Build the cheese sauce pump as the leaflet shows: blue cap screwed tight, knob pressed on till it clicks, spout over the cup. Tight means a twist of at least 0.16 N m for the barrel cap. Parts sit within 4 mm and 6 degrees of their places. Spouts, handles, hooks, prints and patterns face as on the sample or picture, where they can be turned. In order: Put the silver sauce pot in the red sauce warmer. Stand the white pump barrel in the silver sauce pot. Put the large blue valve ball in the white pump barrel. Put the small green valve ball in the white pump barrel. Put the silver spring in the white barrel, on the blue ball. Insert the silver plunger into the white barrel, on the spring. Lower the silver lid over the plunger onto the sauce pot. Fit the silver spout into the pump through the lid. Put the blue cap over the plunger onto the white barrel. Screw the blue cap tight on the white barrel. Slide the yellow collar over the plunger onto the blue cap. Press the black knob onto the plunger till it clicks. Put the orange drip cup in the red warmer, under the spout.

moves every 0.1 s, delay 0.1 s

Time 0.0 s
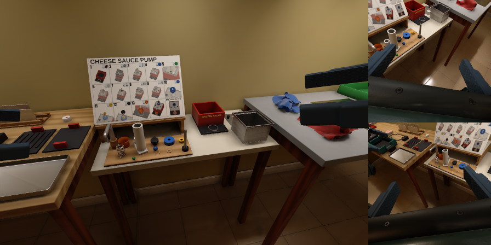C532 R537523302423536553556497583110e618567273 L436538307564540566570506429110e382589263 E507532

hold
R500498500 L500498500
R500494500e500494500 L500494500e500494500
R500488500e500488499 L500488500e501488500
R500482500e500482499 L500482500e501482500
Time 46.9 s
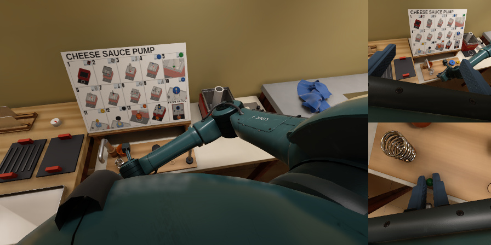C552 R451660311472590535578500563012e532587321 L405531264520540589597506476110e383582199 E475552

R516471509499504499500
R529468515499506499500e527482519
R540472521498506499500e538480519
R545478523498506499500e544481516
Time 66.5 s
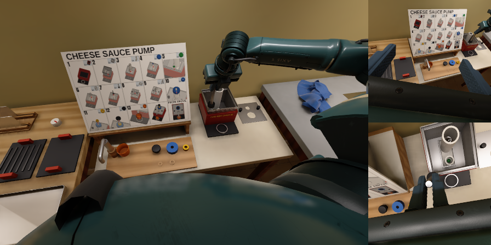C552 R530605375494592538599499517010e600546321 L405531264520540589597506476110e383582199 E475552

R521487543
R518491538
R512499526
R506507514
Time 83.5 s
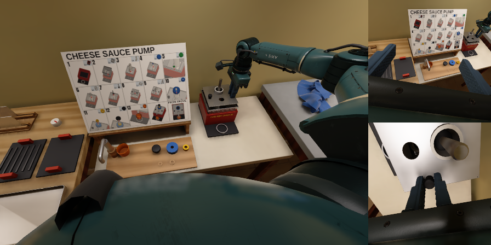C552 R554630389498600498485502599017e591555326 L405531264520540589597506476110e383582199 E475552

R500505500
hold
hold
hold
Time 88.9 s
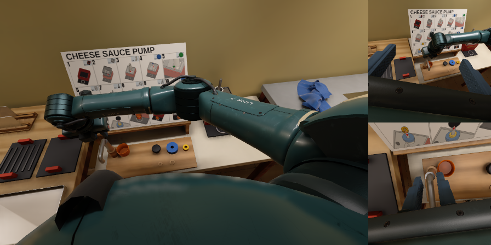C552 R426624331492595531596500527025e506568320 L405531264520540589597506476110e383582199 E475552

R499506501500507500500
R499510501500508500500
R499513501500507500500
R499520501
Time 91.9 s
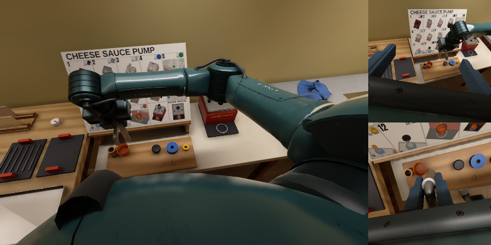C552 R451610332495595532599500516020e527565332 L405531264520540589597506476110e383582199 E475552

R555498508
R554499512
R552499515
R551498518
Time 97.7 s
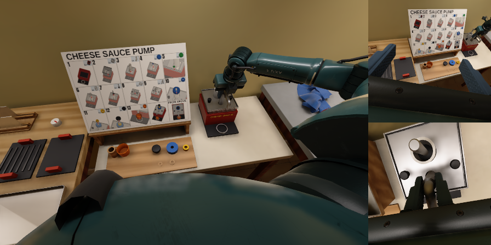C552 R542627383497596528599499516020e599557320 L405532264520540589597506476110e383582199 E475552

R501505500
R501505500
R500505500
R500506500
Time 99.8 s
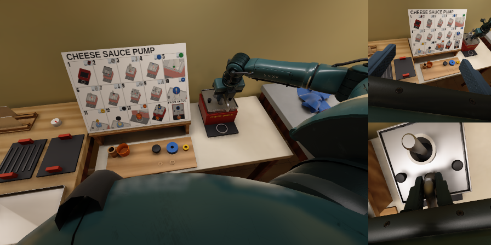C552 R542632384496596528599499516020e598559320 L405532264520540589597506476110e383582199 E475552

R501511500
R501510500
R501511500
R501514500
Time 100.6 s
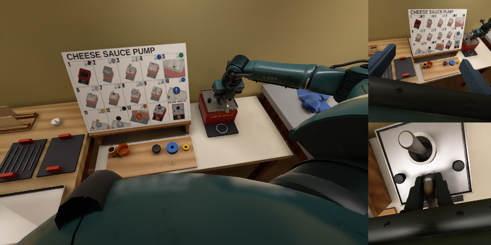C552 R542633384496596528599499516020e598560320 L405532264520540589597506476110e383582199 E475552

hold
hold
R501502499
R501502499500500500530
R501501498
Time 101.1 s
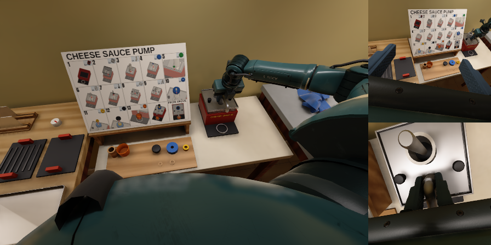C552 R542633384496596528599499516020e598560320 L405531264520540589597506476110e383582199 E475552

R500500498
R500494500
R500487500
R500479500
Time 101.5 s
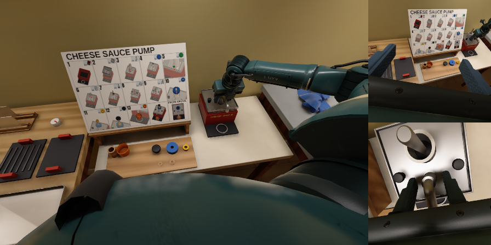C552 R542633383496596528599499516044e598559320 L405531264520540589597506476110e383582199 E475552

R500471499
R497468496500497500500
R492470490501494501500
R484480479501491501500
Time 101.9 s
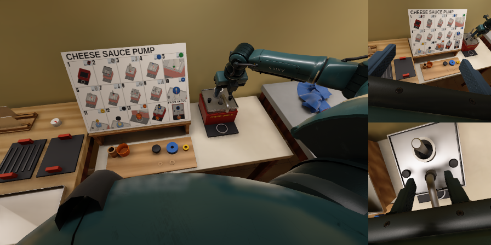C552 R541622383496596528599499517050e600556319 L405531264520540589597506476110e383582199 E475552

R477492468502488501500
R471504461502486501500
R470511459502487501500
R468515459502486502500
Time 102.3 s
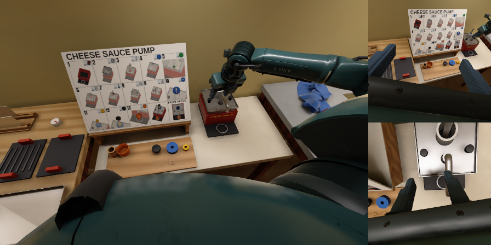C552 R533617371490595530595500532050e603554317 L405531264520540589597506476110e383582199 E475552

R467517460502486502500
R464518463503486502500
R462518466503487501500e484515509
R460519470502487502500
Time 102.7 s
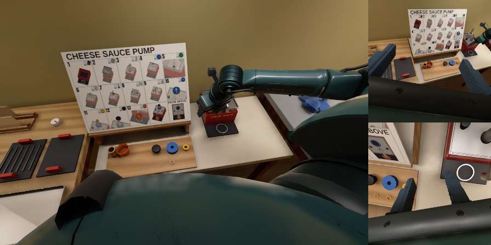C552 R519624354481593530586501551050e601559318 L405531264520540589597506476110e383582199 E475552

R457520473502486502500
R456523477502486502500
R455525481502486501500
R460529485502487501500
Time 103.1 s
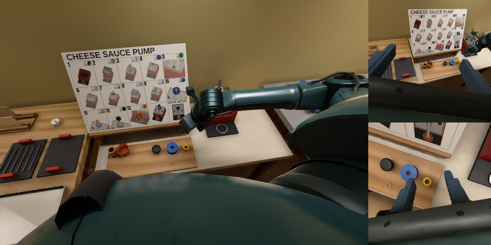C552 R501632343473592529575501567050e590568322 L405532264520540589597506476110e383582199 E475552

R469534488502487502500e475520503
R480533493502489502500e484514500
R490526497502492501500
R497516499
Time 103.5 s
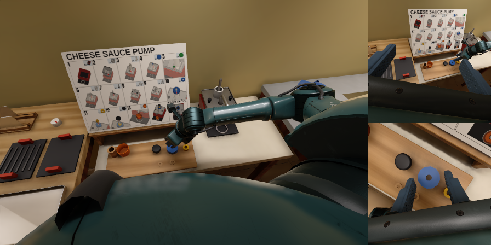C552 R488645338466590526561500579050e580577324 L405532264520540589597506476110e383582199 E475552

hold
hold
hold
R500500500
R500500500500500500517
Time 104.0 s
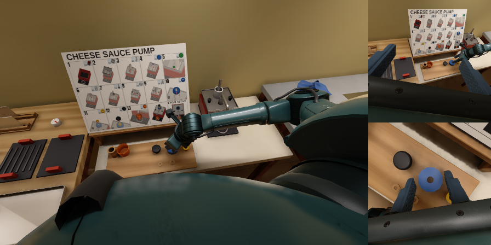C552 R487649337465590526559500581050e579579323 L405532264520540589597506476110e383582199 E475552

R500501500500501500500
R500502500500505500500
R500505499500509500500
R500507499500512500500
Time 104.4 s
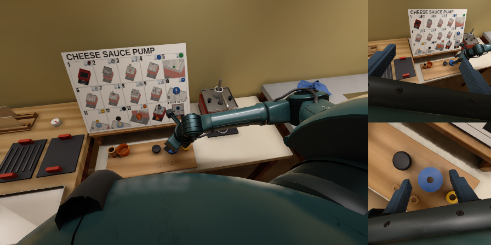C552 R487650337465590526560500580065e578579323 L405532264520540589597506476110e383582199 E475552

R500511500500512500500
R500516499500508500500
R499520499
R500520500500501500500
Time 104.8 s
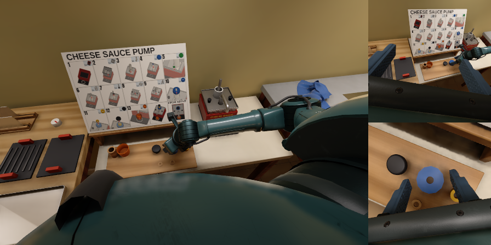C552 R487654337470590531572500569067e576584320 L405532264520540589597506476110e383582199 E475552

R500515500
hold
hold
hold
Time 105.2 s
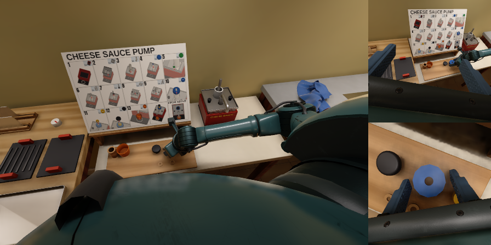C552 R487660337470590532573500569067e574587319 L405532264520540589597506476110e383582199 E475552

R500500500500500500478
hold
hold
hold
hold
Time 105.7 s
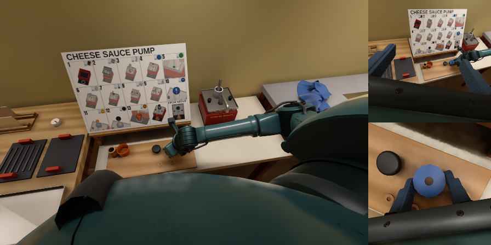C552 R487660337470590532573500569052e574587319 L405532264520540589597506476110e383582199 E475552

hold
R500497500500500500491
R500489500
R501478501500499500500
R503465502500498500500e509483510
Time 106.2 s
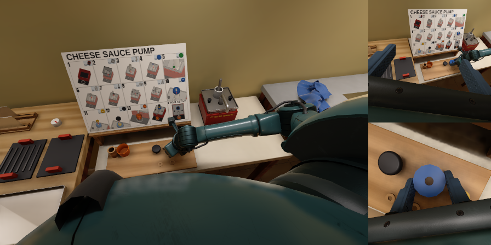C552 R487658337470590532573500569050e575586319 L405532264520540589597506476110e383582199 E475552

R506456503500498500500e513477511
R511452507500498500500e518473509
R518452511500497500500
R526458515499497500500
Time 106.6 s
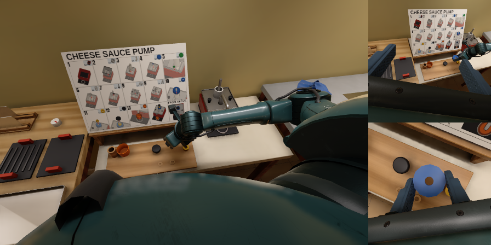C552 R489644338469590531571500570050e580577323 L405532264520540589597506476110e383582199 E475552

R532464519499497500500
R536471524500497500500
R538475528500497500500
R538479530500498500500
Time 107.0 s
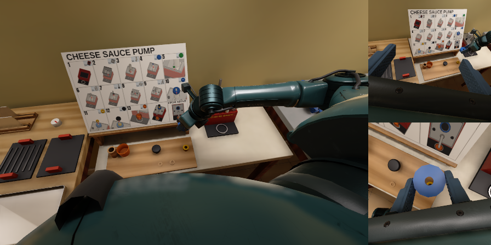C552 R502626346468590529568500574050e594565321 L405532264520540589597506476110e383582199 E475552

R536479534500498500500
R533481537500497500500
R531481539500497500500
R529482540500497500500
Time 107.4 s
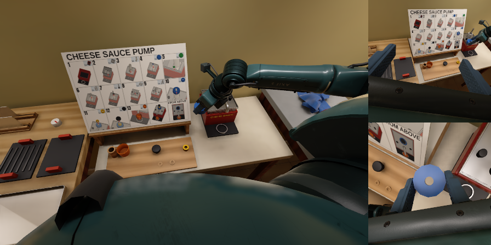C552 R517618360467590527565500576050e604555316 L405532264520540589597506476110e383582199 E475552

R529483542
R527484543500498500500
R526485544500497500500
R525488542500497500500
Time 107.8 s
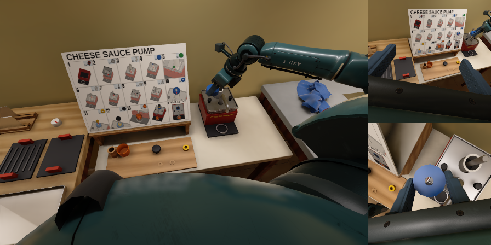C552 R529611377466591526562501578050e605552316 L405532264520540589597506476110e383582199 E475552

R523493539500497500500e490498510
R518501529
R511508518501499499500
R505516508
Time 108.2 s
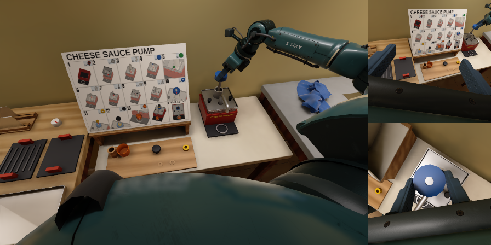C552 R538608393465591524559502581050e601551319 L405532264520540589597506476110e383582199 E475552

R501517503
R500511500
hold
hold
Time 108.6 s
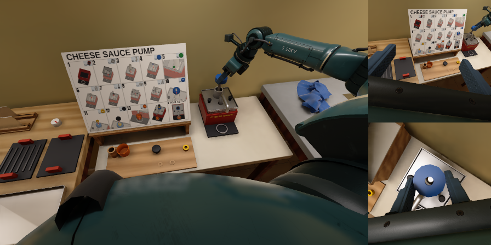C552 R539613395466591524559500581050e600553320 L405532264520540589597506476110e383582199 E475552

hold
R500501500
R500502501500500501500
R499503502
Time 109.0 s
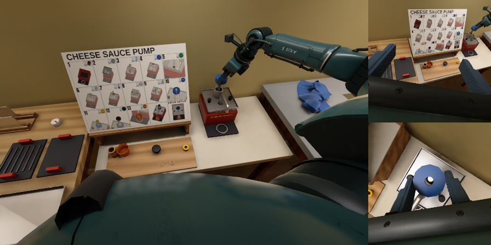C552 R540614395466591524559500581050e600553320 L405532264520540589597506476110e383582199 E475552

R499503502
hold
R500503500
R500505500
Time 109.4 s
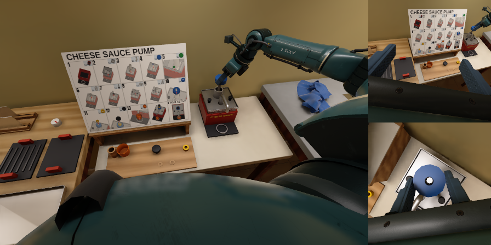C552 R539615396465590524559501581050e600554320 L405532264520540589597506476110e383582199 E475552

R500506500
R500505500
R500505500
R500506500
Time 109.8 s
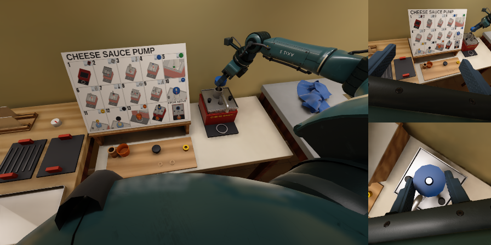C552 R539617396465590524559501581050e599554320 L405532264520540589597506476110e383582199 E475552

R500506500
R500506500
R500506500
R500506500
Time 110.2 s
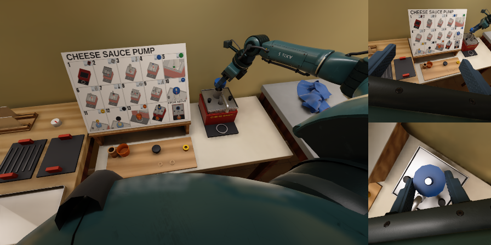C552 R539619396465590524559501581050e599555320 L405532264520540589597506476110e383582199 E475552

R500505500
R500505500
R500505500
R500506499
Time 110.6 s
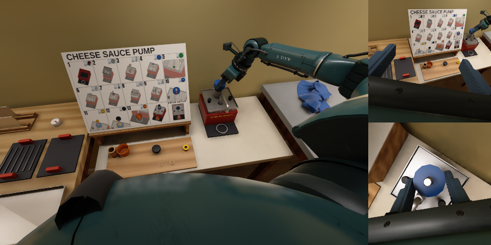C552 R539622396465590524559501581050e598556321 L405532264520540589597506476110e383582199 E475552

R500506499
R501506500
R501505500
R500505500
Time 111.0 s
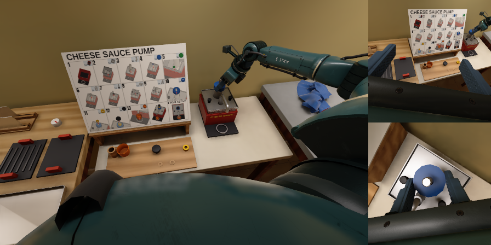C552 R540624396465590524559501581050e598557321 L405532264520540589597506476110e383582199 E475552

R500506500
R500506500
R500505500
R500505500
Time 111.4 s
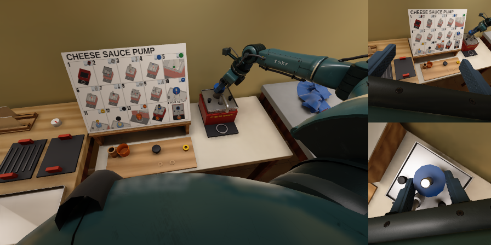C552 R540626396465590524559501581050e598558321 L405532264520540589597506476110e383582199 E475552

R499506500
R500500500
hold
hold
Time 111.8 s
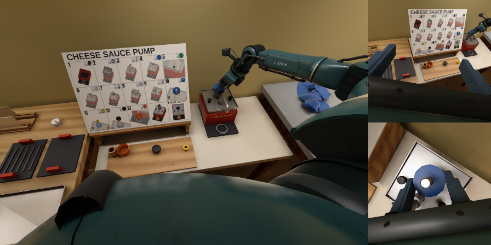C552 R540627396465590525559500581050e598558321 L405532264520540589597506476110e383582199 E475552

hold
hold
hold
R500500500499499500510
R500500500499498499508
